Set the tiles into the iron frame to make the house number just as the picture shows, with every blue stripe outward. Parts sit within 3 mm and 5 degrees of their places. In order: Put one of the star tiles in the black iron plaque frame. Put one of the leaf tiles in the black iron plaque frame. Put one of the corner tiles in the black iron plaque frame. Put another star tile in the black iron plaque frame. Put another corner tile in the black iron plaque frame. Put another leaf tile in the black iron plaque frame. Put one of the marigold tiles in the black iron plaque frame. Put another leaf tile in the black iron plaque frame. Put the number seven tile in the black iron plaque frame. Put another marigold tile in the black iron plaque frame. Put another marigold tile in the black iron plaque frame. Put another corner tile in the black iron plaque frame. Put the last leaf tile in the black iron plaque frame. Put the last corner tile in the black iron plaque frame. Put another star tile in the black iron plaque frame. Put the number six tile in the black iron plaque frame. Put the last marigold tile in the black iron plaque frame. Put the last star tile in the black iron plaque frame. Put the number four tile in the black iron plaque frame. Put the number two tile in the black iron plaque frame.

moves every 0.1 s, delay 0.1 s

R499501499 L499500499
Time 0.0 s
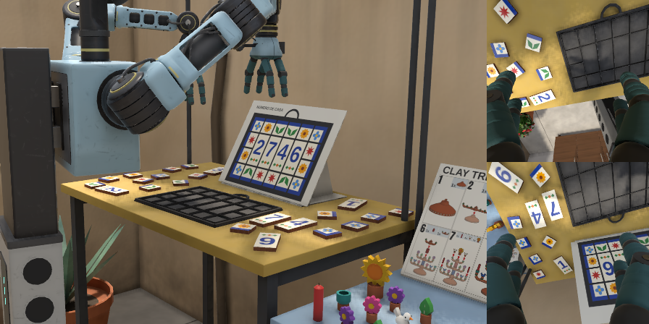C512 R514535641500600500453500589112t519434631i519566631m481566631r481434631e497494568 L459546705500600500547500412112t519566631i519434631m481434631r481566631e384489691

R499498499 L499498499
R499492499e500492500 L499492499e500491500
R499483498e500482500 L500483499e500482500
R499475498e500475500 L500474498e501474500
R500469498e498472501 L499468498e501472499
R500469499e498472502 L499468498e500472499
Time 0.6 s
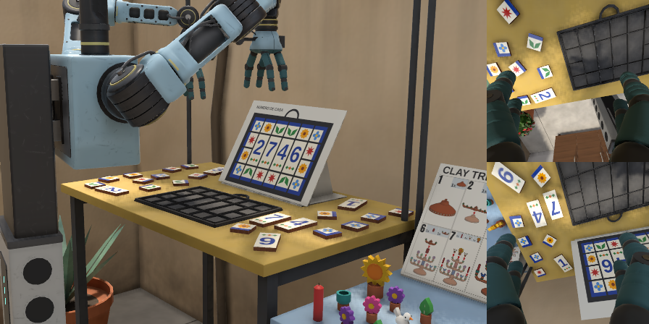C512 R514528641500600500453500589112t519434631i519566631m481566631r481434631e497487568 L459539705500600500547500412112t519566631i519434631m481434631r481566631e384482691

R499471499e498472501 L499471499e500472499
R499474499e500473500 L499474499e501473500
R499474499e500473500 L500474499e501473500
R500475498e501473500 L500475499e500473500
R500479498e502474499 L499480499e500474501
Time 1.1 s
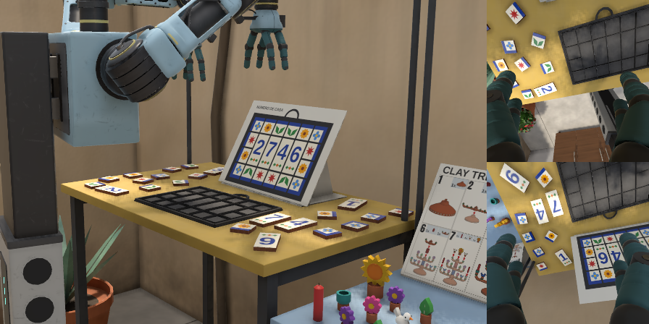C512 R514516641500600500453500589112t519434631i519566631m481566631r481434631e496476569 L459527705500600500547500412112t519566631i519434631m481434631r481566631e384471691

Re502482498 L499488499e500482501
R499495499
hold
hold
hold
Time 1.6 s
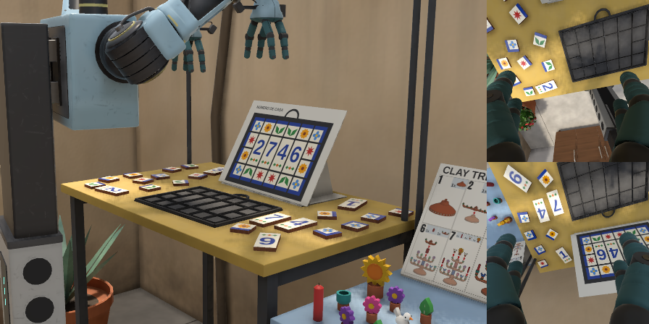C512 R514511641500600500453500589112t519434631i519566631m481566631r481434631e497471568 L459522705500600500547500412112t519566631i519434631m481434631r481566631e384466691

hold
L498500499
L495503503500499500500
L487510510500496501500
L476519518500493501500
L465531523500490502500
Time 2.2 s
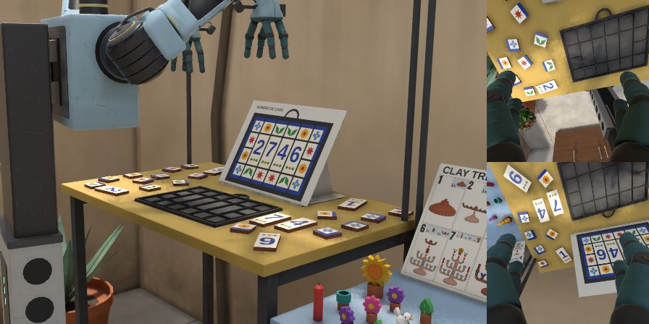C512 R514511641500600500453500589112t519434631i519566631m481566631r481434631e497471568 L457524707500600500549500413112t519566631i519434631m481434631r481566631e381468692

L458545524499489503500e469533513
L455560519497490505500e468544516
L458573508495492506500e471555518
L467584492493497506500e477563518
L481590473493503505500e486570517
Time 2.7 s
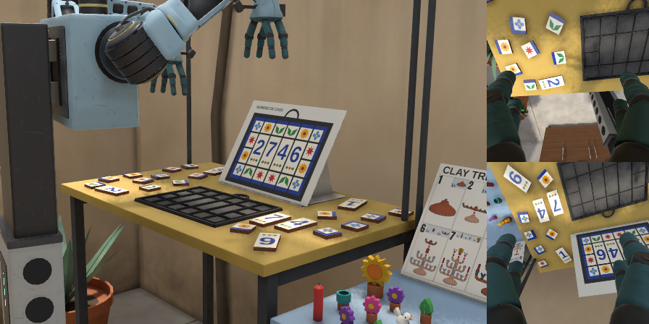C512 R514511642500600500453500588112t519434631i519566631m481566631r481434631e497471568 L440547715495600495561499421112t519566631i519434631m481434631r481566631e368488699

L497589453493510504500e499574517
L513582436495516503500e514577516
L525570423497522500500e529571514
L532556416499527497500e539563510
L535541415501530494500e548550507
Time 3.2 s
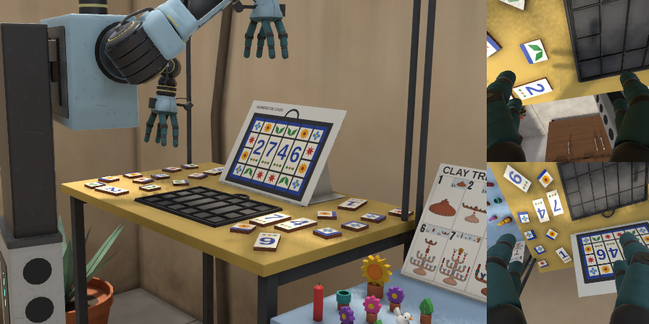C512 R514511642500600500453500588112t519434631i519566631m481566631r481434631e497471568 L441582693489599488545494411112t519566631i519434631m481434631r481566631e374519705

L532528419503530493500e551538505
L526517427505528491500e550526502
L520510438505525491500e545517500
L514505451505521492500e537510500
L508503465503516494500e528505499
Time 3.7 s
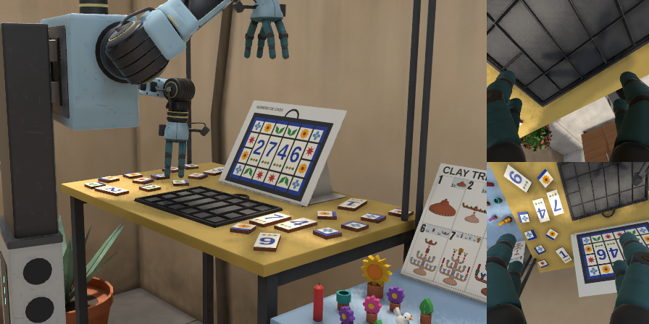C512 R514511641500600500453500589112t519434631i519566631m481566631r481434631e497471568 L454592662495600497504497400112t519566631i519434631m481434631r481566631e395531706

L504502479502510496500
hold
L500501496
hold
hold
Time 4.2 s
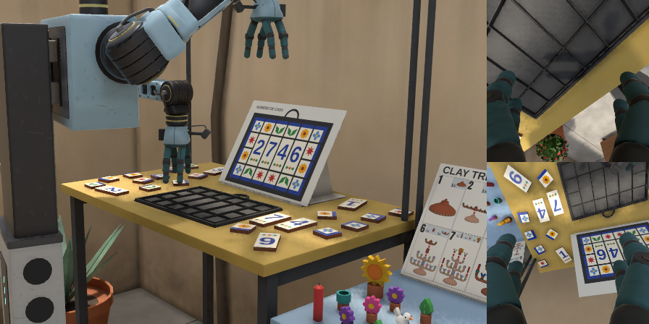C512 R514511641500600500453500589112t519434631i519566631m481566631r481434631e497471568 L456593655500600500492500400112t519566631i519434631m481434631r481566631e400532706

hold
hold
L499501499
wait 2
B501501500
B505505503
L499501499 B512512508
B521520514
B529527518
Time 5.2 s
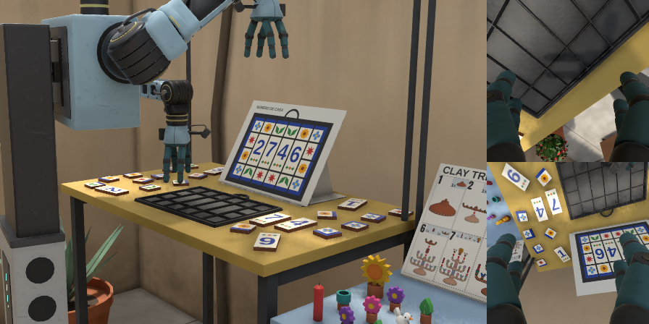C512 R515511646500600500452500588112t519434631i519566631m481566631r481434631e499471577 L456592659500600500494500400112t519566631i519434631m481434631r481566631e399532712

B535534522
B540539526
B544543529
B546546530
B546547530
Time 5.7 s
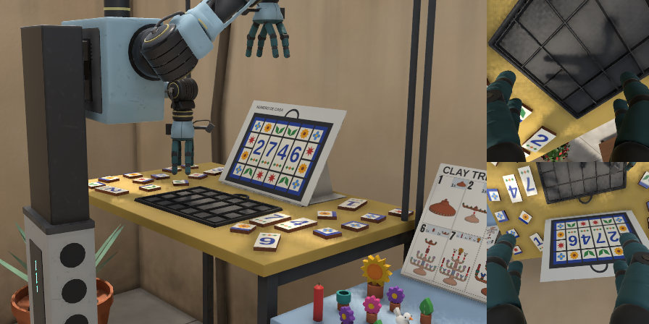C512 R516511685500600500444500583112t519434631i519566631m481566631r481434631e508471616 L457593692500600500504500400112t519566631i519434631m481434631r481566631e395532740

B546545530
B544543528
B540539526
B534534523
B528528519
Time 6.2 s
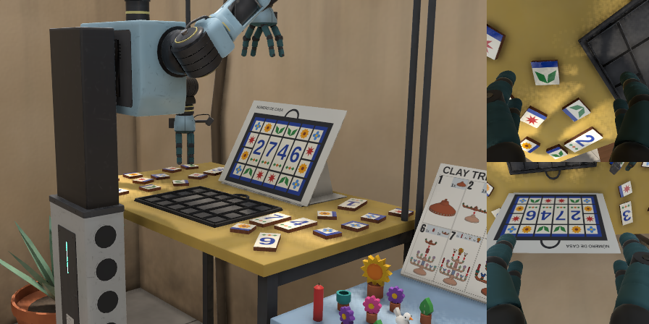C512 R514511729500600499436500576112t519434631i519566631m481566631r481434631e512471656 L454593729500600500514500401112t519566631i519434631m481434631r481566631e387532768

B521520513
B513512508
hold
hold
hold
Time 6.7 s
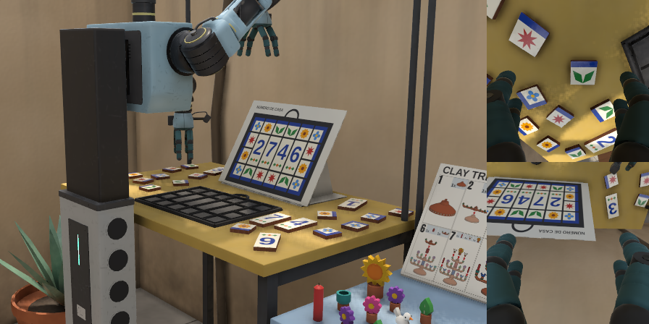C512 R512511743500600499433500574112t519434631i519566631m481566631r481434631e513471667 L451593741500600500518500402112t519566631i519434631m481434631r481566631e384532776

hold
hold
hold
hold
hold
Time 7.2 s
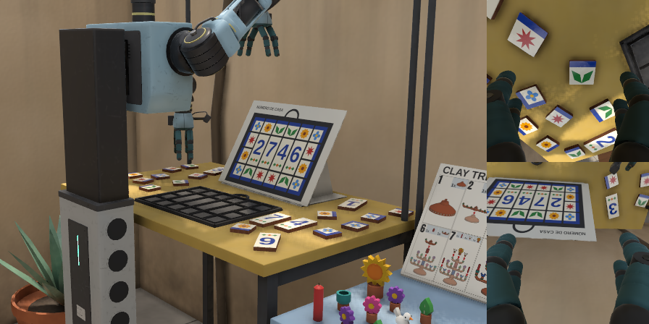C512 R512511742500600500433500574112t519434631i519566631m481566631r481434631e513471667 L452593741500600500518500402112t519566631i519434631m481434631r481566631e384532776

hold
hold
R500502497500499500500t500501500i500499500m500499500r500501500 Lt500499500i500501500m500501500r500499500
R504505487500495500500t500512500i500488500m500488500r500512500 L501501499t500488500i500512500m500512500r500488500
R510510474500490500500 L502502499
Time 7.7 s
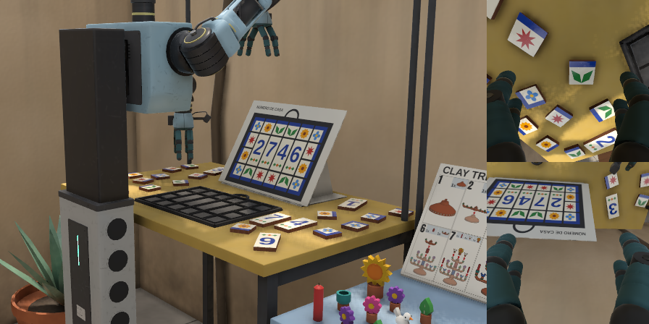C512 R512512742500600500432500574112t519435631i519565631m481565631r481435631e514471666 L451593740500600500518500402112t519565631i519435631m481435631r481565631e384532776

R518517457500483500500t500511500i500489500m500489500r500511500 L502504498t500489500i500511500m500511500r500489500
R524524444500476500500t500510499i500490499m500490499r500510499 L501507496t500489500i500511500m500511500r500489500
R527528435500471500500t500511500i500489500m500489500r500510500 L499510493t500489500i500511500m500511500r500489500
R528531432500468500500t500511500i500489500m500489500r500511500 L497512491t500489500i500511500m500511500r500489500
R528533433499466500500t500505500i500489500m500489500r500511500 L497513491t500491500i500511500m500511500r500489500
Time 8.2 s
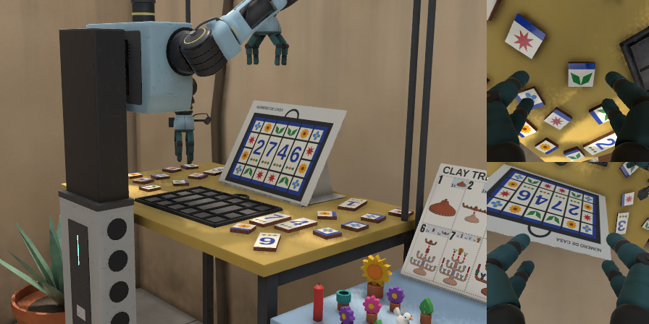C512 R521520722500600501413500550077t519454631i519548631m481547631r481452631e530472643 L452595739500600500518500402078t519546631i519452632m481452632r481548632e385534776

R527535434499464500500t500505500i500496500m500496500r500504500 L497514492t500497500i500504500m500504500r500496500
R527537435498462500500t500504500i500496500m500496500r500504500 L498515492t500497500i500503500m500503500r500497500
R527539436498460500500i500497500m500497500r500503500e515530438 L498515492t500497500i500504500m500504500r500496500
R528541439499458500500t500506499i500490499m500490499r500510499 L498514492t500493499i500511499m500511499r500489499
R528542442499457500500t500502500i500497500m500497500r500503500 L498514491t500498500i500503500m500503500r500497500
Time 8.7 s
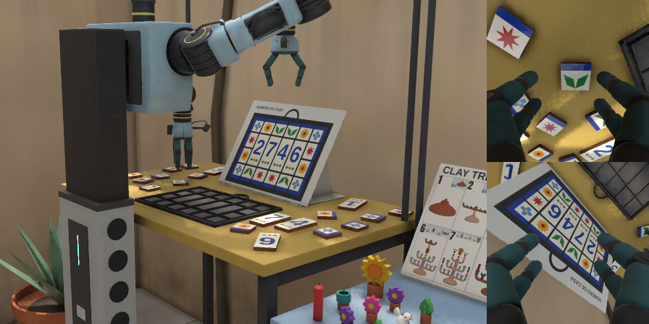C512 R533535695500600501400500497062t519461631i519539631m481539631r481460631e539484615 L451601736500600500518500402062t519538631i519460631m481460631r481540632e386537775

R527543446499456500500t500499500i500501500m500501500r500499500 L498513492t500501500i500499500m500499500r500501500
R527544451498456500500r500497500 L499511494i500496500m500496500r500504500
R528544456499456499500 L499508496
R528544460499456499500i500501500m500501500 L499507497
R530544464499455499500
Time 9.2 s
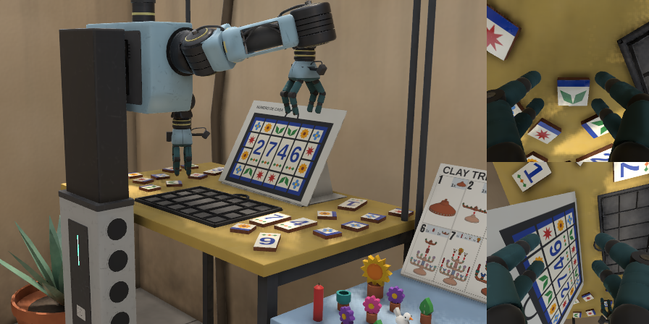C512 R545554673499600501422500437061t519461631i519538631m481538631r481462631e538500595 L451606733500600500518500402060t519538631i519462631m481462631r481538631e387539774

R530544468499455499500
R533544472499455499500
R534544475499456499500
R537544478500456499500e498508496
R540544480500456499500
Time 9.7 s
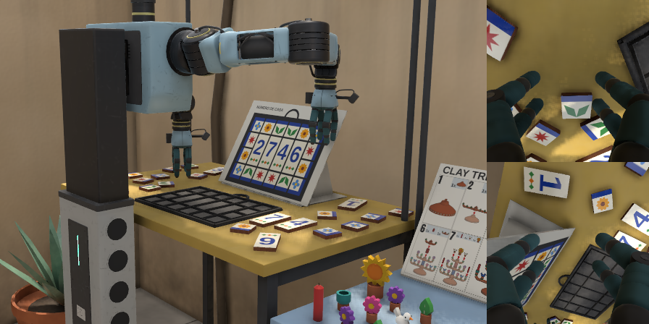C512 R558572661499600500477500403061t519461631i519538631m481538631r481462631e536507589 L451606733500600500518500402061t519538631i519461631m481461631r481539631e387539774

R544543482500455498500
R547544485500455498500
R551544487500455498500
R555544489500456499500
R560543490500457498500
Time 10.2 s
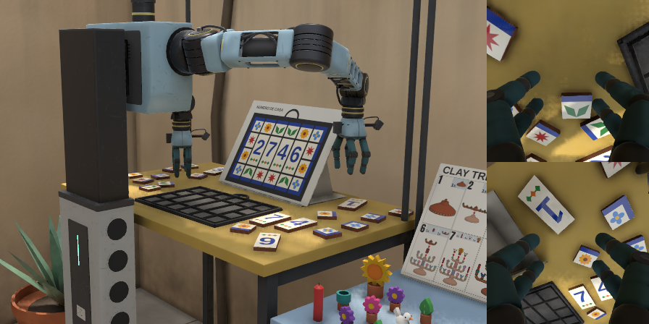C512 R578590655499600500542500409061t519461631i519538631m481538631r481462631e540509597 L451606733500600500518500402061t519538631i519461631m481461631r481539631e387539774

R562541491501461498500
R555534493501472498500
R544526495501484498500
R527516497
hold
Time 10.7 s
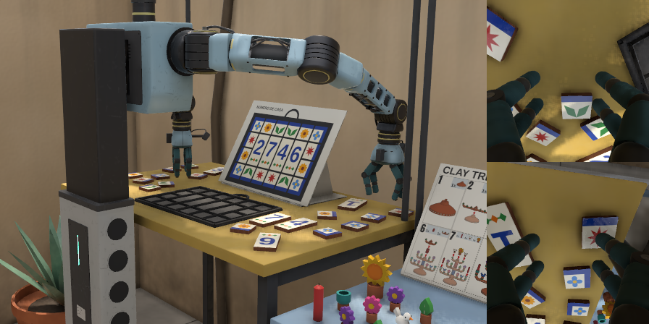C512 R600605652498600500576502435061t519461631i519538631m481538631r481462631e544517614 L451606733500600500518500402061t519538631i519461631m481461631r481539631e387539774

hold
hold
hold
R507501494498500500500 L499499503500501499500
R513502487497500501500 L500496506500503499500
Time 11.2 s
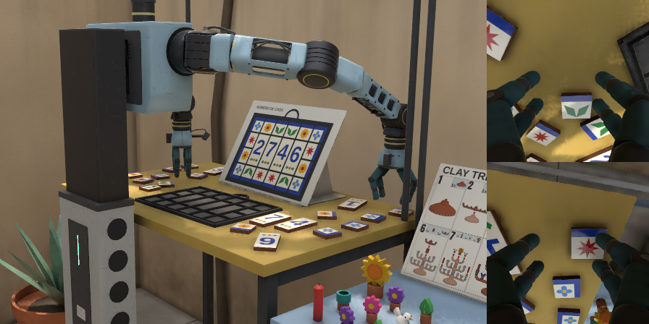C512 R602606652500600500577500436061t519461631i519538631m481538631r481462631e544518615 L451606733500600500518500402061t519538631i519461631m481461631r481539631e387539774

R515505485 L500495510500506500500
R513508487498500501500 L501494515500508500500
R508514492 L501496520500511500500
R503518496 L502498525500514500500
R500518499 L502500529501516500500
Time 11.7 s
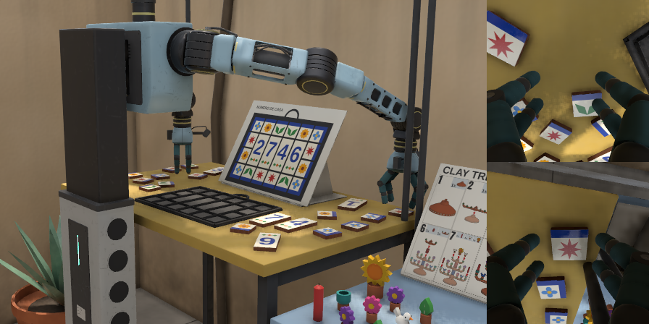C512 R608610647498600497577500436061t519461631i519538631m481538631r481462631e544524622 L451604739500600500507500400061t519538631i519461631m481461631r481539631e384535775

R499515500t500506500i500494500m500494500r500506500 L502501530501517500500
R500510499t500512500i500488500m500488500r500512500 L502501530500517500500
Rt500512500 L501501530500517500500
Rt500503499i500495499m500495499r500505499 L502501530500517500500
R499502500t500506499i500489498m500490498r500510498 L502500530501517500500
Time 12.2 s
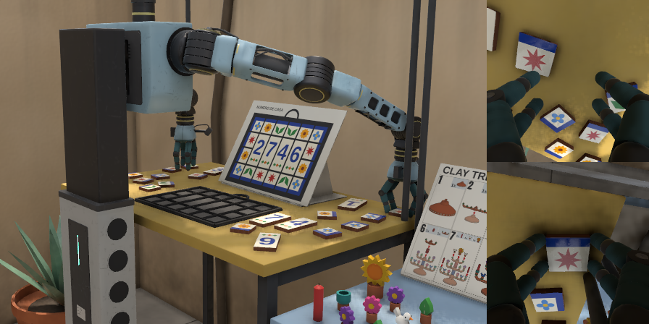C512 R608614647498600497577500436047t519469631i519532632m481532632r481469631e543527625 L452604752500600500481500402061t519538631i519461631m481461631r481539631e382531776

Rt500510498i500483496m500483496r500517496 L503500529501517500500
Rt500510498i500482496m500483496 L502500529500517500500
Ri500484496 L502501530500517500500
R499500499 L502501530500517500500
R499493500 L502501530501517499500
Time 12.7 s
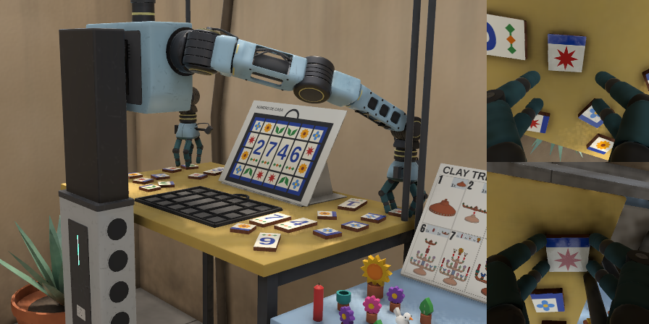C512 R608614647498600497577500436045t519470631i519531631m481531631r481469631e543527625 L454604765500600500457500410061t519538631i519461631m481461631r481539631e381529776

R496484503 L503500530501517499500
R487478513 L502500529501517499500
R477476521501500499500 L502500529500517500500
R469480520502500498500 L502500529500517500500
R462485513503500498500 L502501530500517500500
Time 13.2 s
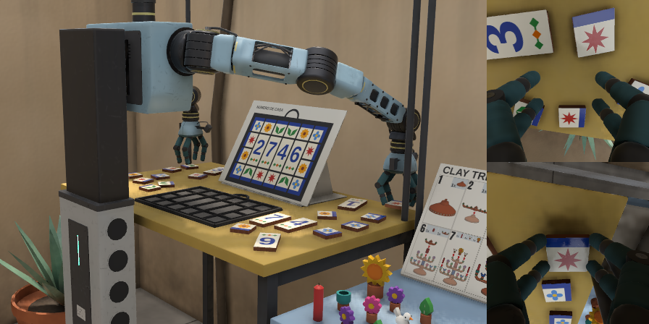C512 R603607651499600497577499436045t519470631i519531631m481530631r481469631e544518616 L455604778500600500436500423061t519538631i519461631m481461631r481539631e382528776

R448491505 L502501530501517500500
R434496499 L502502529501517500500
R425499494 L501504525501515500500
R422500489 L501506521501512500500
R422500485 L501506516501509500500
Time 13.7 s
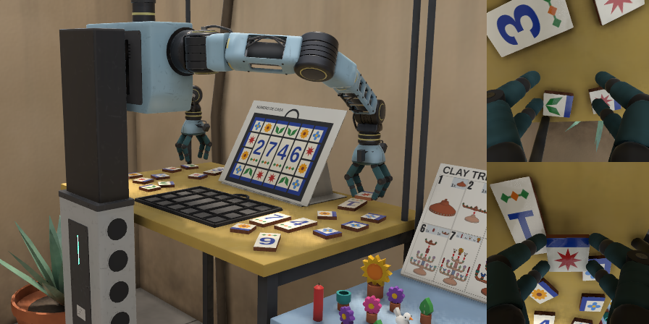C512 R579604652502600499577498436045t519470631i519531631m481530631r481469631e539513595 L456605790500600500419500441061t519538631i519461631m481461631r481539631e384528777

R423501483 L501505512501507500500
R423501482 L500503507
R422501482
R422501485
R424501492
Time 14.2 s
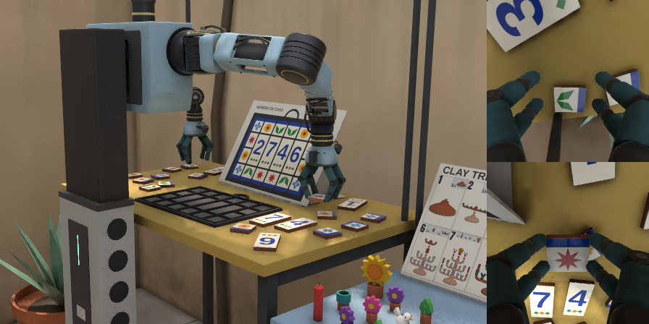C512 R547604646502600500577498436045t519470631i519531631m481530631r481469631e528515578 L457606794500600500415500448061t519538631i519461631m481461631r481539631e386529777

R436501515500494502500
R449501540500487502500
R456502555500476501500
R455502559500468501500
R448501555500465501500
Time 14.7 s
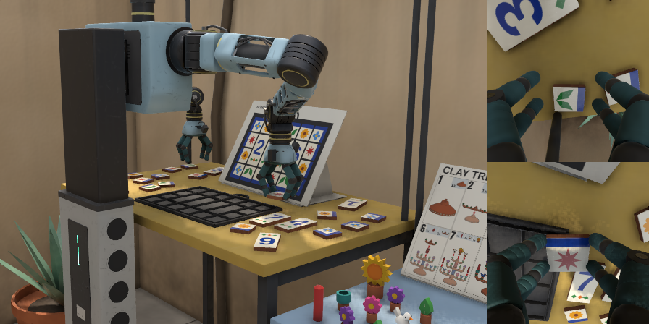C512 R522604657501600500587499451045t519470631i519531631m481530631r481469631e538516594 L457606794500600501415500448061t519538631i519461631m481461631r481539631e386529777

R441500550500466501500
R434501543500468501500
R430501536501469501500e506513584
R427501527501468501500
R425501520501467501500
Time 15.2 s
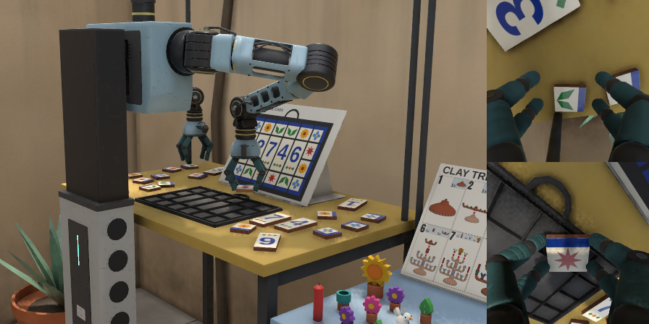C512 R497604677501600499600499497045t519470631i519531631m481530631r481469631e544521629 L457606794500600501415500448061t519538631i519461631m481461631r481539631e386529777

R426502512500463501500
R429503509500461501500
R436505522500461501500
R445506538500465501500
R457506544500472501500
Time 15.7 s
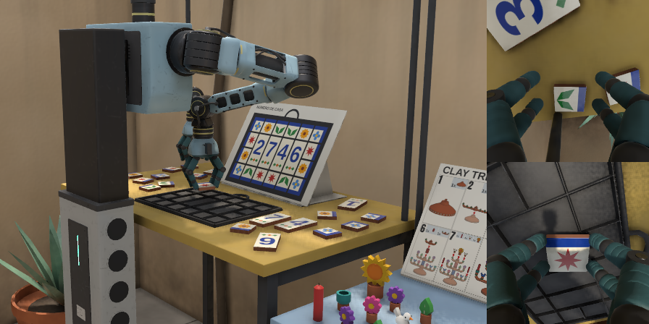C512 R467605684501600499587499549045t519470631i519531631m481530631r481469631e532528661 L456606794500600501415500448061t519538631i519461631m481461631r481539631e386529777

R469505538501480501500
R482503524501488501500
hold
R497501503
hold
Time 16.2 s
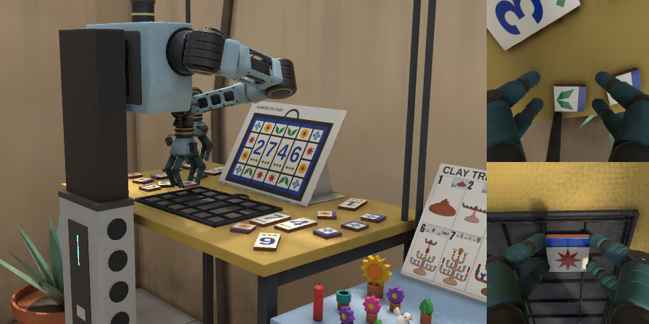C512 R457607697501600499573500568045t519470631i519531631m481530631r481469631e524529670 L456606794500600500415500448061t519538631i519461631m481461631r481539631e386529777

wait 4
R500501498
hold
hold
R500501499
hold
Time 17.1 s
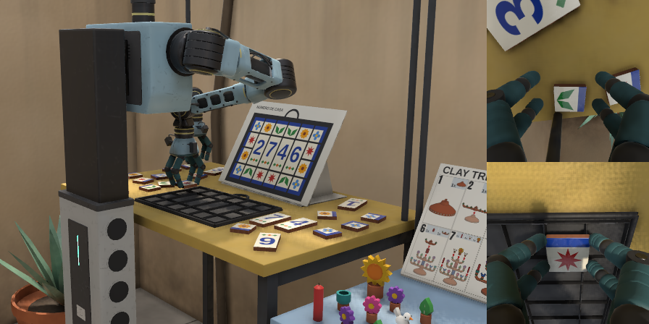C512 R457607697501600500573500568045t519470631i519531631m481530631r481469631e524530670 L456606794500600500415500448061t519538631i519461631m481461631r481539631e385529777

hold
R498503499 L494501506501500501500
R496505500 L489503512503500501500
R496509500 L487505515503500502500
R497511499 L489508513
R499512499 L493513508
R500512499t500507499i500488498m500488498r500513498 L497518503501500500500
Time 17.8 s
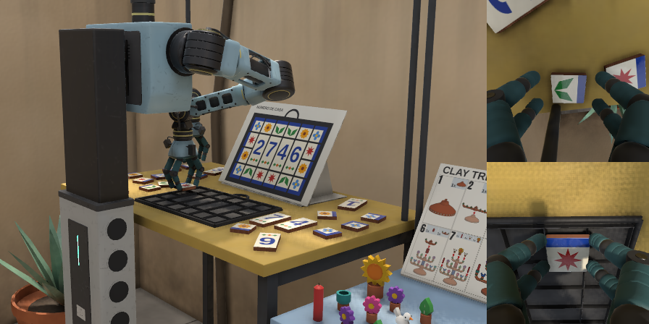C512 R456610697501600500573500568045t519470631i519531631m481530631r481469631e523531671 L452608800498600503415500448061t519538631i519461631m481461631r481539631e384529777

R500509499t500502499i500496499m500496499r500504499 L499518500
R500506499t500499500i500501500m500501500r500499500 L500515498t500494500i500506500m500506500r500494500
Rt500497500i500503500m500503500r500497500 L500509499t500488500i500512500m500512500r500488500
R500501499t500495500i500505500m500505500r500495500 L499506499i500512500m500512500r500488500
R500494499t500492500i500507500m500507500r500492500 Lt500497499i500505499m500505499r500495499
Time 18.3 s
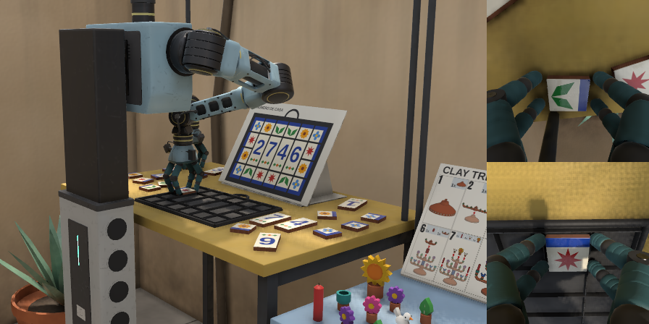C512 R456612697501600500573500568050t519467631i519533631m481533631r481467631e523532671 L452614800498600504415500448048t519531631i519468631m481468631r481532631e386531777

R501488498 Lt500494498i500510498m500510498r500490498
R505486496500503500500t500497500i500503500r500496500 L500502499t500490497i500517496m500517496r500484496
R511489493500507500500m500501500r500499500 Lt500489498m500517496r500483496
R520491489500514500500 Li500517496
R528490485500519500500 L499500498
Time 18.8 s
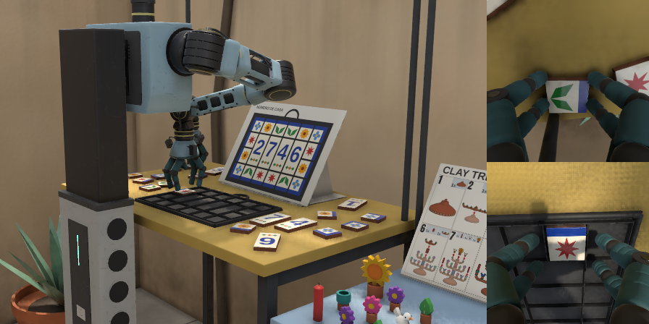C512 R458608696500600500576500565061t519461631i519538631m481539631r481461631e526530668 L452614800498600504415501448044t519529630i519469631m481469631r481530631e386531777

R536491479500525500500 L500493497
R542493475500529500500 L502484494
R546496471500532500500 L509477484499500500500
R548498470500533500500 L516476472498499499500e504491503
R548500473500534500500 L516481467497493498500e503493502
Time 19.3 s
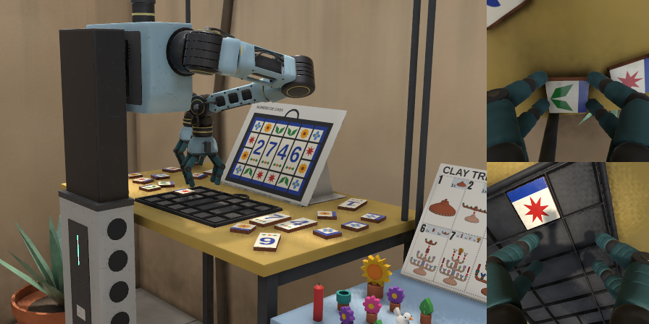C512 R475604686500600500595500530061t519461631i519538631m481539631r481461631e540526648 L454609797498600503415500448043t519529630i519470631m481469631r481530631e385529777

R549501477499534500500 L512486467497484498500
R551501479499533499500 L509492462498472499500
R552501480499533499500 L509496455499462499500
R553501477500533499500 L511498449499456499500
R552501473500533499500 L512499446499454499500
